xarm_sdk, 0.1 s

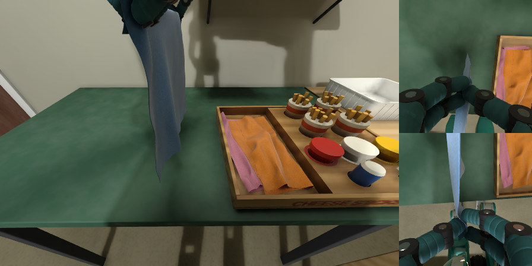R 338 45 280, 1 -2 -100, 0 -100 2, 0, tips 0 -9 143, 12 4 145, -12 5 144. L 544 43 280, 0 2 -100, 0 -100 -2, 0, tips 0 5 142, 12 -4 144, -12 -7 145. Base. Head 0 40. Camera 193 0 273, 76 0 -64, 0 -100 0
right.set_servo_cartesian([338.5, 45.3, 279.5, 178.7, -0.3, -0.1])
right.set_gripper_position(0)
right.move_thumb(0.0, -9.0, 142.9)
right.move_index(11.5, 3.9, 144.6)
right.move_middle(-11.5, 4.6, 144.4)
left.set_servo_cartesian([544.2, 42.7, 279.9, -179.1, 0.0, 0.0])
left.set_gripper_position(0)
left.move_thumb(0.0, 5.3, 142.3)
left.move_index(11.5, -3.9, 143.5)
left.move_middle(-11.5, -7.1, 144.8)
base.move(0.0, 0.0, 0.0)
head.move(0.1, 40.1)

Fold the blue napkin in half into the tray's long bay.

right.set_servo_cartesian([338.2, 45.6, 279.6, 178.7, -0.3, -0.1])
right.move_thumb(0.0, 1.6, 137.9)
right.move_index(11.5, -4.9, 140.5)
right.move_middle(-11.5, -4.0, 140.4)
left.set_servo_cartesian([544.7, 43.2, 279.8, -179.1, 0.0, 0.0])
left.move_thumb(0.0, -4.3, 137.3)
left.move_index(11.5, 1.4, 141.0)
left.move_middle(-11.5, 2.8, 140.7)
base.move(0.0, -33.5, 0.0)
head.move(0.0, 40.1)
